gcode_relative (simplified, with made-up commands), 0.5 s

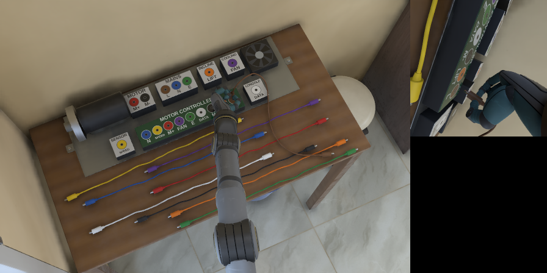R 708 -260 75, 38 -82 -44, 91 41 2, 3, tips 17 28 90, 16 48 92, 5 38 52. Base. Camera 153 65 1424, 32 -14 -94, -41 -91 -1

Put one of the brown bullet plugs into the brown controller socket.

G91 G1 X3.1 Y-9.9 Z-9.4 A-0.9 B2.3 C0.0 S0.0
